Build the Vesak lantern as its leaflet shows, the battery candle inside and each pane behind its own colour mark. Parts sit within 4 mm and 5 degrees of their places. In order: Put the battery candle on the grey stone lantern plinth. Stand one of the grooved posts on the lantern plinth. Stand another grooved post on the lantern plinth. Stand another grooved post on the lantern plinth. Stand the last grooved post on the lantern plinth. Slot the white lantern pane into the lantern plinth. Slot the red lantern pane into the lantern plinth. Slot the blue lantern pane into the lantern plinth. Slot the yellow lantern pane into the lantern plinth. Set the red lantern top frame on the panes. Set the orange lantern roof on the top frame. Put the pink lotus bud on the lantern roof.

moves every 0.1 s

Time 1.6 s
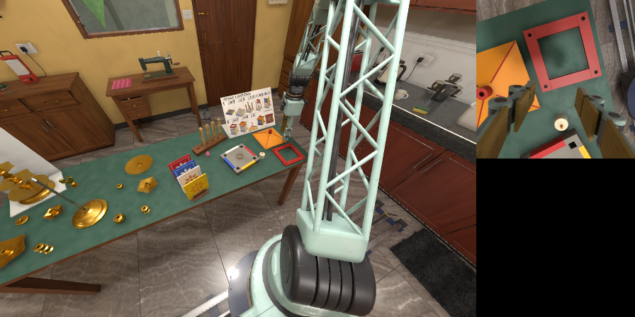C549 R565663446501600500507500400066e556484375

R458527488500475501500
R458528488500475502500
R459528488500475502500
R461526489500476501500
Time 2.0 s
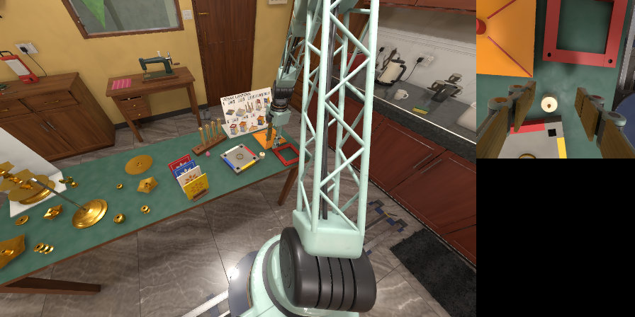C549 R547676440501600500544500410066e546488381

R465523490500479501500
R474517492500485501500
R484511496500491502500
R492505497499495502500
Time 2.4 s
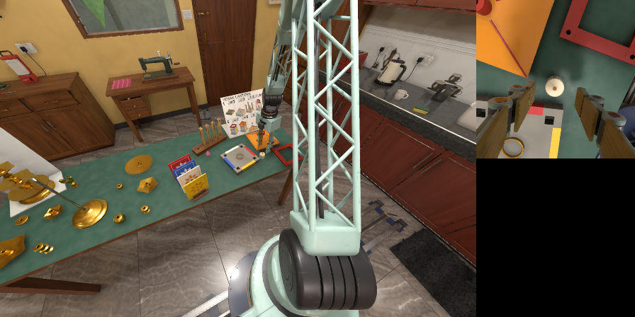C549 R537682437501600500562500422066e538492385

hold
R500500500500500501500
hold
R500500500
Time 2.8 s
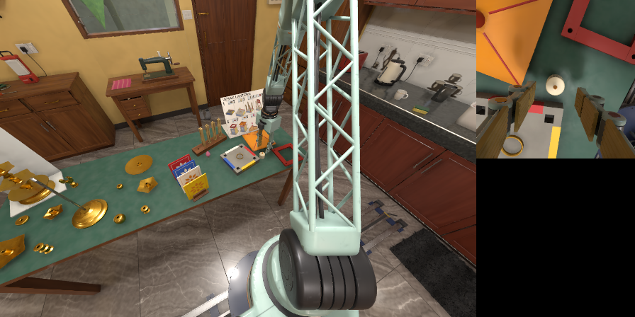C549 R537682437500600500563500422066e538492385

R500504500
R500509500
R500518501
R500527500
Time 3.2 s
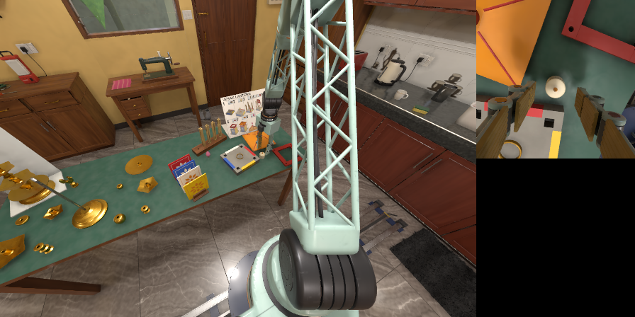C549 R537688437500600500563500422066e538495388

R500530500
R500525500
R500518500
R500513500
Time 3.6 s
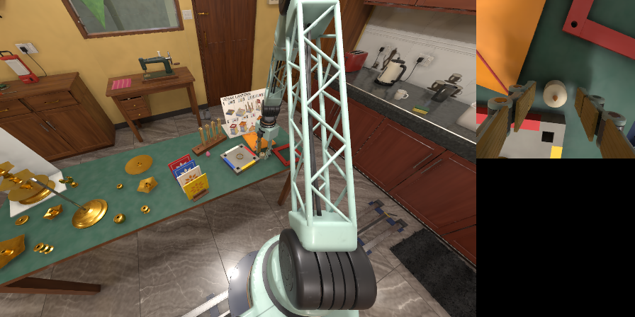C549 R537698437500600499563500422066e538503394

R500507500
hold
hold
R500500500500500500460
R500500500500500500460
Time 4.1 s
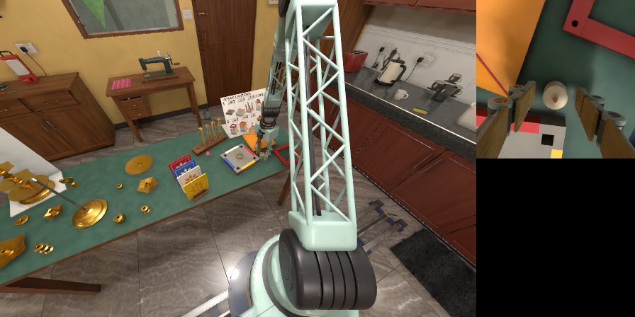C549 R537699437500600500563500422066e538504395

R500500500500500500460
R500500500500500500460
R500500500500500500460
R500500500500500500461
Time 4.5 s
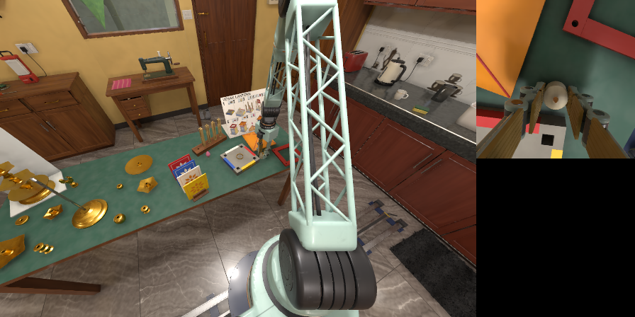C549 R537699437500600500563500422036e538504395

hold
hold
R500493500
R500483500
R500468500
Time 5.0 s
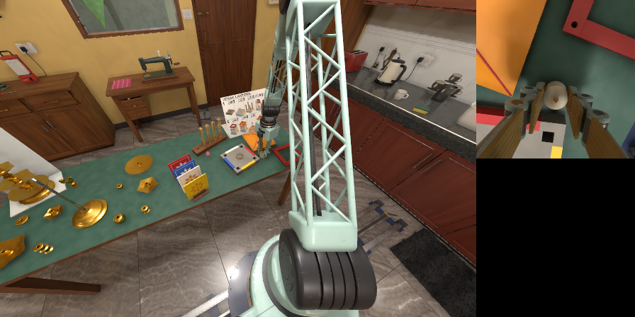C549 R537696437500600500563500422036e538502393

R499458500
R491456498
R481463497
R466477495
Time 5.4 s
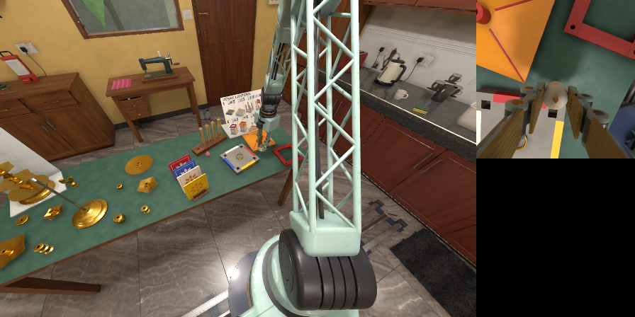C549 R533679437500600501562501422036e536489382

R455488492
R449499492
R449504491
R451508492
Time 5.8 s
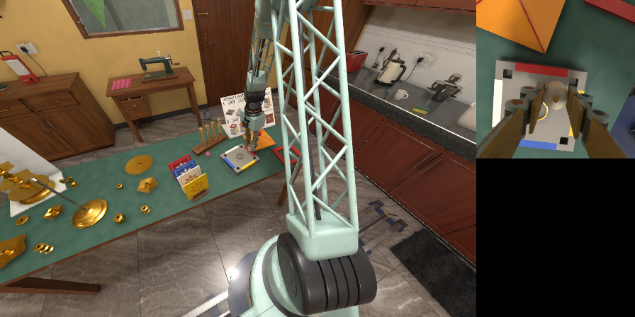C549 R513676433501600500562499422036e521487378

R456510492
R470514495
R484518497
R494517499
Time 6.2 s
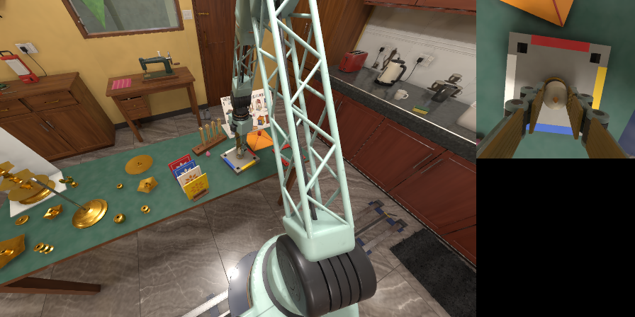C549 R499682430501600500563499422036e511491380

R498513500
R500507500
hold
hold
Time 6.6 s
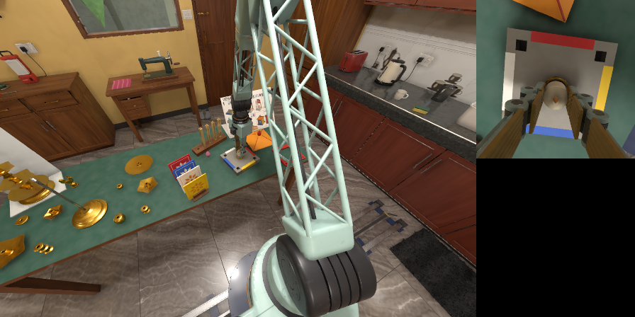C549 R499686430500600500563500422036e511494383

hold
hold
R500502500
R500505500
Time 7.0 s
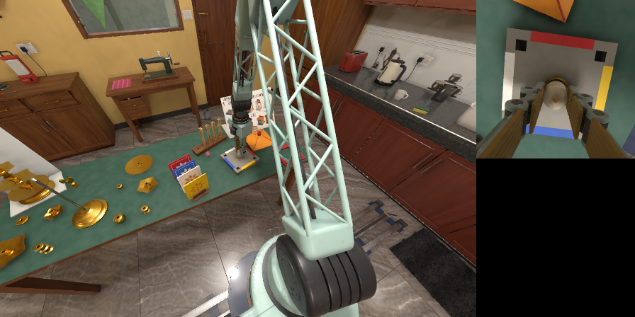C549 R499686430500600500563500422036e511494383

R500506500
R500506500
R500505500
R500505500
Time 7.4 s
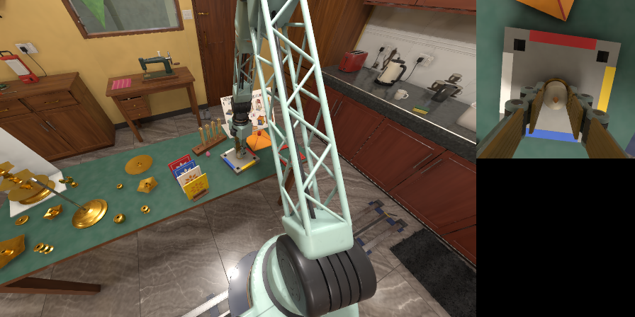C549 R499689430500600500563500422036e510496384

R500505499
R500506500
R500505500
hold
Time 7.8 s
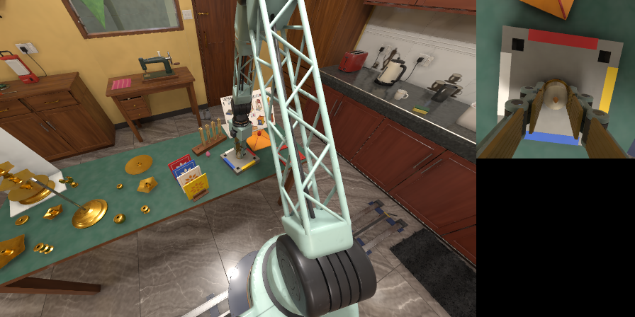C549 R499691430500600500563500422036e510497386

hold
R500500500
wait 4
R500500500500500500524
hold
hold
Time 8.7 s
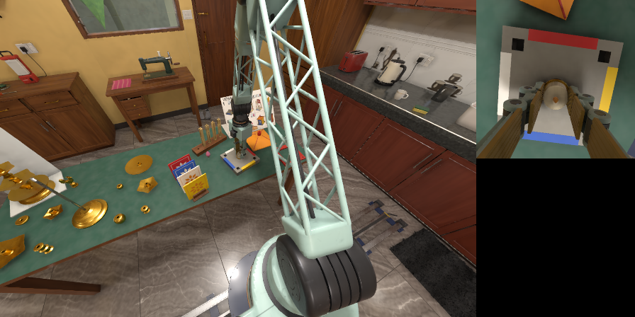C549 R499691430500600500563500422045e510497386

hold
hold
hold
R500492500
